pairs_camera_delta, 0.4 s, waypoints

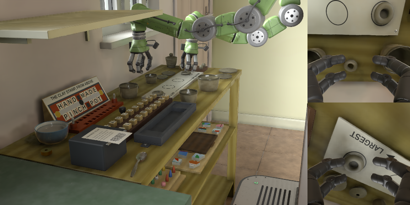R 175 -166 1840, -11 94 33, 14 34 -93, 49, tips 19 -32 131, 18 34 131, -18 32 131, -18 -32 131. L -58 -137 1605, 3 95 31, -41 30 -86, 48, tips 18 32 131, 18 -32 130, -18 -32 131, -18 32 131. Base. Camera 453, -3 -95 -31

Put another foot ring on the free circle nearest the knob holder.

R: position x=+89 y=+42 z=-117 rotation rx=-0.3 ry=-16.1 rz=-12.5 grip=-1 thumb thumb_x=+0 thumb_y=+0 thumb_z=+0 index index_x=+0 index_y=+0 index_z=+0 middle middle_x=+0 middle_y=+0 middle_z=+0 ring ring_x=+0 ring_y=+0 ring_z=+0 | L: position x=+0 y=+0 z=+0 grip=+1 thumb thumb_x=+0 thumb_y=+1 thumb_z=+0 index index_x=+0 index_y=+0 index_z=+0 middle middle_x=+0 middle_y=+0 middle_z=+0 ring ring_x=+0 ring_y=+0 ring_z=+0 | base forward=+0 left=+0 turn_left=+0.0
